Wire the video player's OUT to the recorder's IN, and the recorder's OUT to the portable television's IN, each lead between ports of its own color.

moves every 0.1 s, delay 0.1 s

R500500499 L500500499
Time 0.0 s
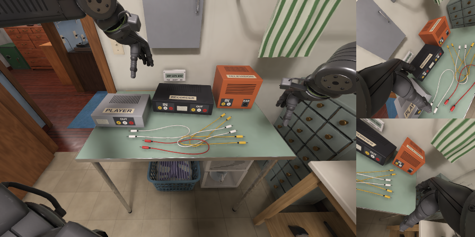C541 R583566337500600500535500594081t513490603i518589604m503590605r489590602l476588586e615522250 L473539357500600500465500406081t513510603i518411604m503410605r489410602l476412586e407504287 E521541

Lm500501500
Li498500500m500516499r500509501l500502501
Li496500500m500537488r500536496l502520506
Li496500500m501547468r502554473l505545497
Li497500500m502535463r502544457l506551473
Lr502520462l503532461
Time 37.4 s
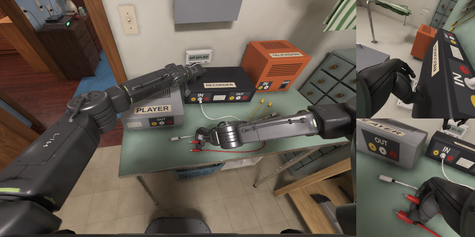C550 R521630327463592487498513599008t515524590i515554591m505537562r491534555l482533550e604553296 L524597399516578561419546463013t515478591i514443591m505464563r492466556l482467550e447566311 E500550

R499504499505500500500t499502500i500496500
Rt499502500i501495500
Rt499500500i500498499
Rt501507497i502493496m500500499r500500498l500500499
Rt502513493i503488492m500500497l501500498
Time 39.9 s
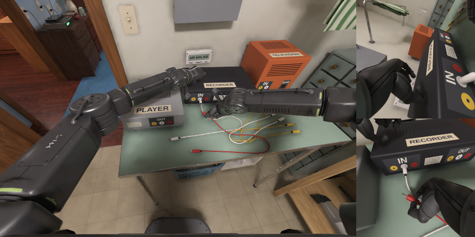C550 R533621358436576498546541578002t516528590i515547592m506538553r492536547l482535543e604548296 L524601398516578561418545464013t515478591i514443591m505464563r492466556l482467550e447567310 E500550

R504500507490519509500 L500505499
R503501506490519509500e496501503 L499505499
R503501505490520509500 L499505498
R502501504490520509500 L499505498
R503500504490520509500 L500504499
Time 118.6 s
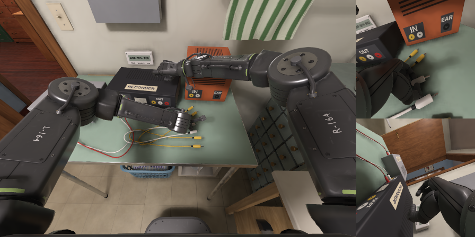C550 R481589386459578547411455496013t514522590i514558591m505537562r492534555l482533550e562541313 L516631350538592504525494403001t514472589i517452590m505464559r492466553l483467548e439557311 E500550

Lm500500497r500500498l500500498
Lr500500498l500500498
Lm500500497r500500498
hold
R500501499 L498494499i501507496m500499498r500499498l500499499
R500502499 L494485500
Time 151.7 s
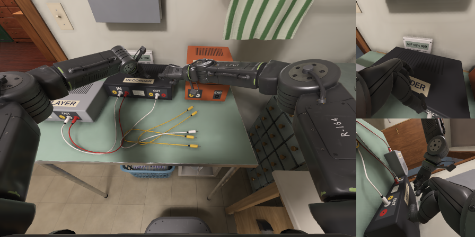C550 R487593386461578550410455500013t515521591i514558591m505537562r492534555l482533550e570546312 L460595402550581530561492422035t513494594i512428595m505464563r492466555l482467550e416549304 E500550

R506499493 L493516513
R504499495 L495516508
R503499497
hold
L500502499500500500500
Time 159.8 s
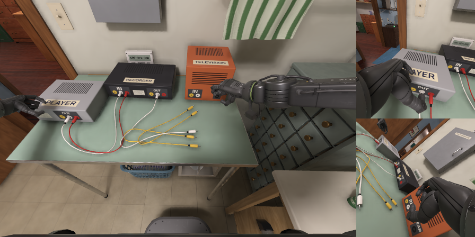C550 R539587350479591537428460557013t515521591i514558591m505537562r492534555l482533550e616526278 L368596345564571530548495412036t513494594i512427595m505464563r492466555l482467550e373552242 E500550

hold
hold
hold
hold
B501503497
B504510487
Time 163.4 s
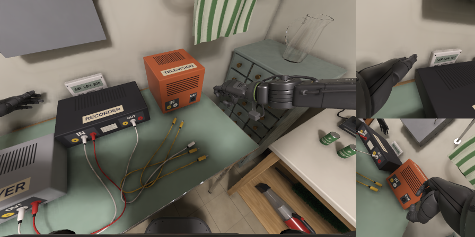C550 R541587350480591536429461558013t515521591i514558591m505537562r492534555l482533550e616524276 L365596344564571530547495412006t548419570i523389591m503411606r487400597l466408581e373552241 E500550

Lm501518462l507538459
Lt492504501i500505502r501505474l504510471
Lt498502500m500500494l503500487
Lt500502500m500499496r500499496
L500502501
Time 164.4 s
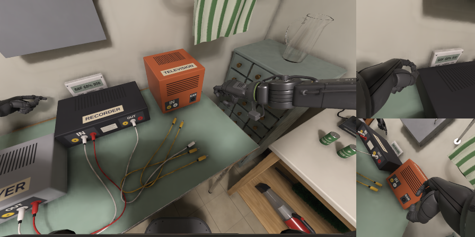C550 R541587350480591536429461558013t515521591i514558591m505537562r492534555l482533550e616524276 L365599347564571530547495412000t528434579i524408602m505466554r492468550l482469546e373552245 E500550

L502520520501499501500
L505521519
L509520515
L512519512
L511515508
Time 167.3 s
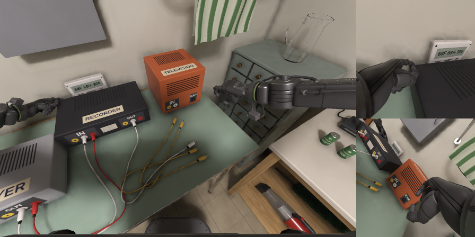C550 R541587349480591536429461558013t515521591i514558591m505537562r492534555l482533550e617524275 L371611356563571532549496413000t528434579i525399598m505466553r492468549l482469546e376556254 E500550

L517502485500501500500i499512505
L517503485i497517508
L518503484i496523511
L517503485i495526513
L518504486i493528513
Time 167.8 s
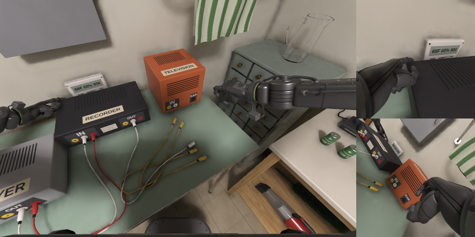C550 R541587349480591536429461558013t515521591i514558591m505537562r492534555l482533550e617524275 L375610352563570533549498413000t528434579i532393594m505466554r492468549l482469546e374555249 E500550

L516506491i491525510
L515507494i490523508m499501499
L515507495i489524508
Li488524508
L514508497i487525507
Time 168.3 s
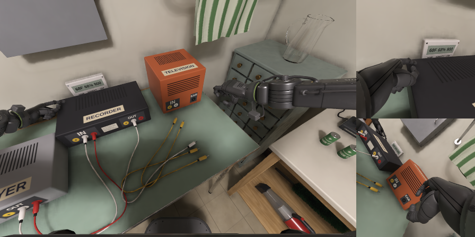C550 R541587350480591536429461558013t515521591i514558591m505537562r492534555l482533550e617524276 L378609349562570535550499413000t528434579i532403599m505465556r492468549l482469546e374554245 E500550

Li487526507m499502496
Li486526507
Li485527507m498502496
Li485528506
Li484528506m498502496
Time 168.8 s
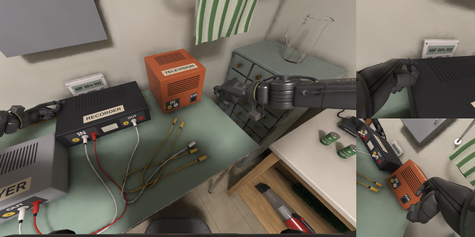C550 R541587350480591536429461558013t515521591i514558591m505537562r492534555l482533550e617524276 L378609349562569536550500413000t528434579i532404600m505465556r492468549l482469546e374554244 E500550

L509503498i484529506
L503496497i484530506m498502496
L498490497495504503500i485530505m498502496
L490487497494506507500i488528503m500500499
L489486498493508512500i491522501
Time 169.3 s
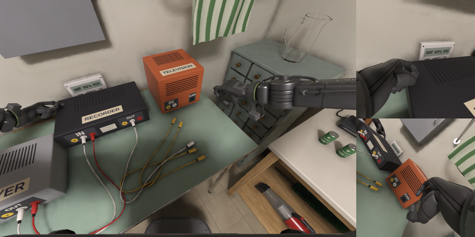C550 R541587350479591536429461558013t515521591i514558591m505537562r492534555l482533550e615524276 L377606348562571533548500412000t528434579i521420605m503468551r492468549l482469546e372553243 E500550

L492486500492509516500i494510500m501499501
L496486504493510519500i498502500
L498488507493511520500i506481499m501499502
L498491508494511521500i509477498
L497494509494511521500i508480497
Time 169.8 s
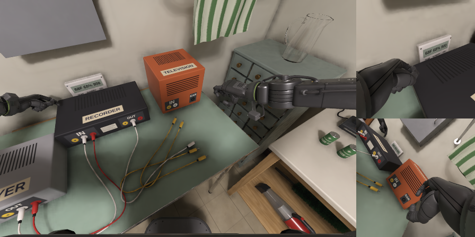C550 R541587350480591536429461558013t515521591i514558591m505537562r492534555l482533550e616524276 L374601349547586518535500406000t528434579i516425606m504466553r492468549l482469546e373552245 E500550

L497496509494511521500i506488497
L497496510494511520500
L497497511494511520500
L497498512494511520500
L497498511495510520500
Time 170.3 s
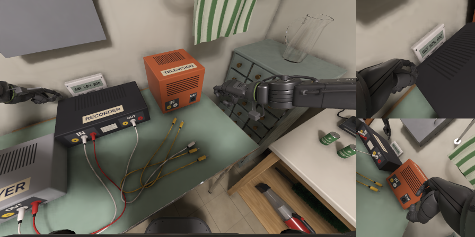C550 R541587349480591536429461558013t515521591i514558591m505537562r492534555l482533550e616524276 L372600352522597504520500402000t528434579i524408602m505466553r492468549l482469546e375551253 E500550

L497499510495510518500
L498499508496508515500
L498499506497506511500
hold
hold
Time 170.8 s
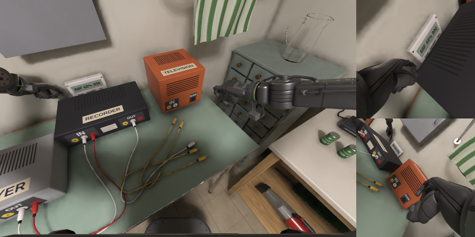C550 R541587349480591536429461558013t515521591i514558591m505537562r492534555l482533550e616524276 L370599356501600496509496400000t528434579i524408602m505466553r492468549l482469546e377551260 E500550

L500500500500501502500
hold
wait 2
Lt500501501
Lt499508509i497500500m500500501
Lt496529523i493501501m500499504r500500501l500499500
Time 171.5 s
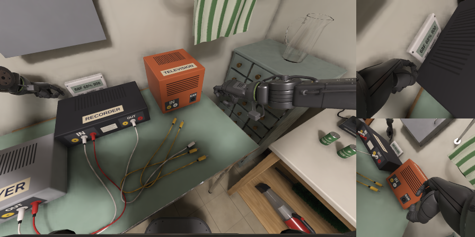C550 R541587349480591536429461558013t515521591i514558591m505537562r492534555l482533550e616524276 L370599356498600496508496400000t528434579i524408602m505466553r492468549l482469546e377551261 E500550

Lt491555526i491502502m501500505r500500502l500499501
Lt488563515i492503501m501498507r500499504l501499502
Lt488550502m500498506l501500502
Lt493528496
Lr500500501l500500501
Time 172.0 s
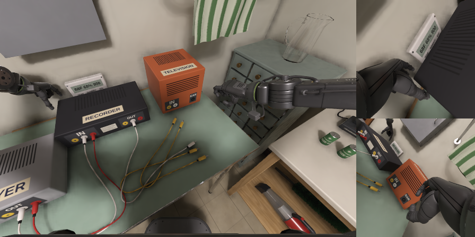C550 R541587349480591536429461558013t515521591i514558591m505537562r492534555l482533550e616524276 L370599356498600496508496400048t516499606i514411603m505465561r492468553l482468548e377551261 E500550

Lr500500501
hold
Lt499497501i499504502r500499502l500499501
Lt499492502i499510503
Lt500496501i500506502
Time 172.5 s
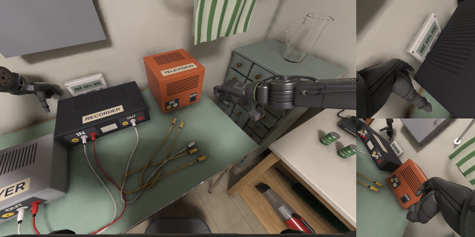C550 R541587349480591536429461558013t515521591i514558591m505537562r492534555l482533550e616524276 L370599356498600496508496400058t513509604i513413604m505464563r492467555l482468549e377551261 E500550

Lt500493502i500507502m500500499
Lt501480502i501519502m500500498r500499498l500500499
Lt501465500i502534499m500500497r500500497l501500498
Lt502462496i503537495
Lt499518497i499481497m500500499r500500499l501500500
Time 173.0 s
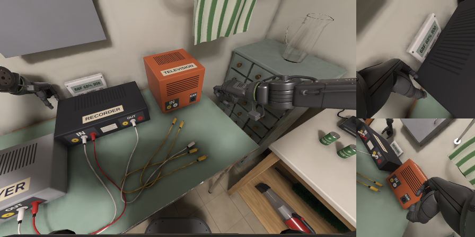C550 R541587349480591536429461558013t515521591i514558591m505537562r492534555l482533550e616524276 L370599356498600496508496400014t513480607i514444607m505464560r492466553l482467548e377551261 E500550

Lt499530499m500500502r500500502l500500502
Lt499530499r500500502
hold
Lr500500501
hold
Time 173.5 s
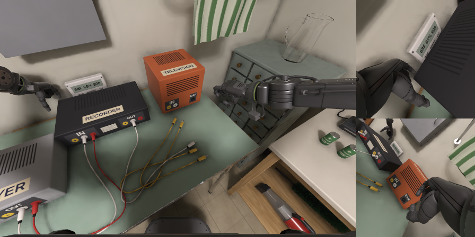C550 R541587349480591536429461558013t515521591i514558591m505537562r492534555l482533550e616524276 L370599356498600496508496400049t513503605i513418605m505464562r492466555l482467550e377551261 E500550

hold
L499503501501500499500
L497505504e501498504
L494509508502500499500e502500508
L492512511503500499500e504501511
L493517510503500499500
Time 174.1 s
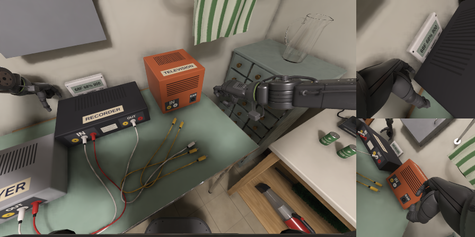C550 R541588349480591536429461558013t515521591i514558591m505537562r492534555l482533550e616525276 L369601358499600497508497400050t513504604i513418605m505464562r492466555l482467550e378551262 E500550

L495520507
L497522503
L499520501501500500500
L500517500
L500512499
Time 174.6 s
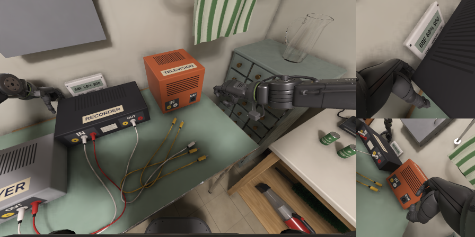C550 R541587349480591536429461558013t515521591i514558591m505537562r492534555l482533550e616524276 L367608361500600499508499400050t513504604i513418605m505464562r492466555l482467550e379553265 E500550

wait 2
L501501499
L501501499
Lm500500501
hold
L501501498
L503501497m500499500
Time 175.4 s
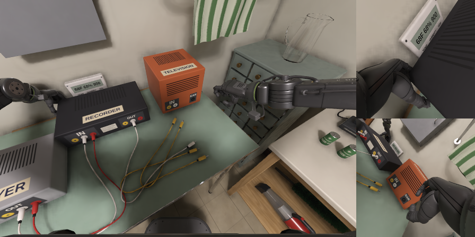C550 R541587349480591536429461558013t515521591i514558591m505537562r492534555l482533550e616524276 L367611361500600500508500400050t513504604i513418605m505464562r492466555l482467550e379553266 E500550

L505501495
L507501493
L508501492i500501501
L509501491
L510501491i502505502m501501500
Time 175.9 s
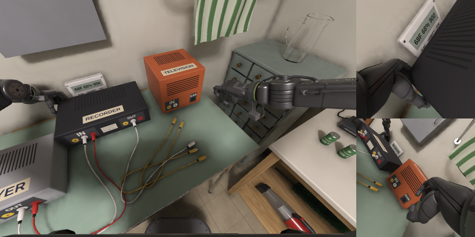C550 R541587349480591536429461558013t515521591i514558591m505537562r492534555l482533550e616524275 L368611359500600500508500400053t513504604i511414604m505463563r492466555l482467550e378553264 E500550

L510501491i504509503
Li505512504
L508501494i506514505
Lt502500500i507516505
Li507518505
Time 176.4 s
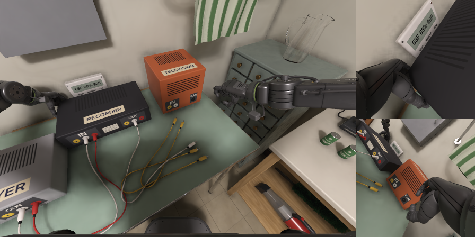C550 R541587349480591536429461558013t515521591i514558591m505537562r492534555l482533550e617524275 L370611357501600500509500400054t511504604i509410602m506464563r492466555l482467550e378553261 E500550

Li508519505
Li508519504
Li507518504m499500499
Lt501499501m499500500
Li506515503
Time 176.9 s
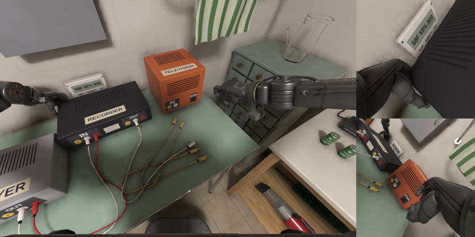C550 R541587349480591536429461558013t515521591i514558591m505537562r492534555l482533550e617524275 L371611357501600500509500400051t513504604i512418605m506464562r492466555l482467550e378553261 E500550

hold
Li505512502
Lt501499500i503508501
Lt500492501i500508501m500500499r500500499l500500499
Lt500483502i499514501m500500497r500500498l500500498
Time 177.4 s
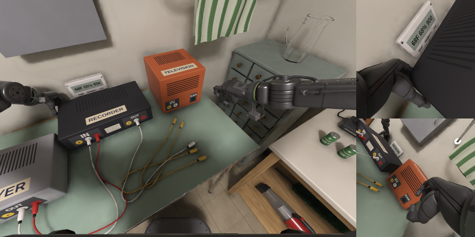C550 R541587349480591536429461558013t515521591i514558591m505537562r492534555l482533550e617524275 L371611357501600500509500400049t513504605i514422606m505464563r492466555l482467550e378553261 E500550

L504501498t501483502i500515501r500500497l501500498
L506501496t501491501i500510501m500500497l501500498
L508501494t503499500i501505500m500500497r500500498l501500498
L511502492t503501500i501503500r500500498l500500498
L514501491t504503500i502502500m500500497r500500498l500500498
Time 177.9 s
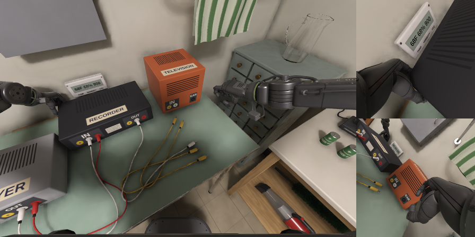C550 R541587349480591536429461558013t515521591i514558591m505537562r492534555l482533550e617524275 L372611356501600500508500400037t509494606i511424606m505464558r492467552l483467547e377553260 E500550

L516501490t504505500i502501501r500500498l500500498
L517501490t504506500i503502501m500499498r500499499l500499499
L519501489t504505500i503504502m500499500
L520501489t504500500i504510503m500500501l500499501
L520501489t505493501i504518504
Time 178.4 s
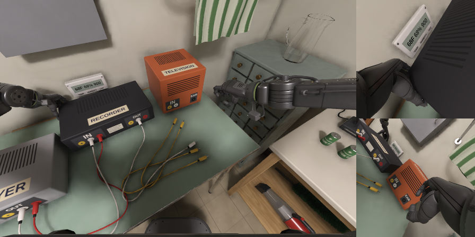C550 R541587349480591536429461558013t515521591i514558591m505537562r492534555l482533550e617524275 L375611353501600500509500400051t507501605i509411602m505463555r492466550l482466545e377552257 E500550

L519501490t506495501i504519505
Lt506498501i504518506m500500501r499500501
hold
hold
hold
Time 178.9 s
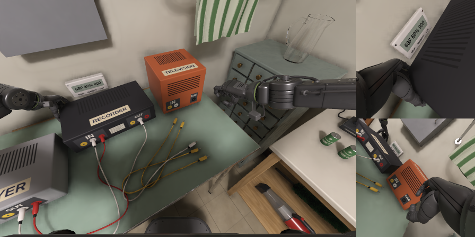C550 R541587349480591536429461558013t515521591i514558591m505537562r492534555l482533550e618524275 L378611351502600500510500401051t505498605i508405600m505463557r491466551l482466546e377552254 E500550

hold
hold
Lt507497501m500500501l500501501
Lr500500501
Li504518505
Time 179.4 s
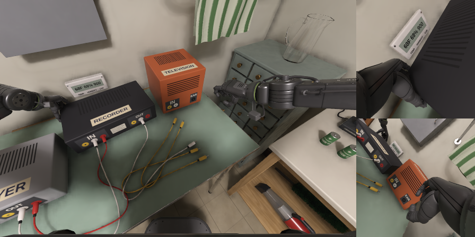C550 R541587349480591536429461558013t515521591i514558591m505537562r492534555l482533550e617524275 L378611351501600501510501400052t506501605i508408602m505463557r491466551l482466546e376552254 E500550

hold
hold
Lt504494502i504515504
Lt504493502i504516504m500500499r500499499l501499499
Lt504491502i504516504m500500498r500499498l501499498
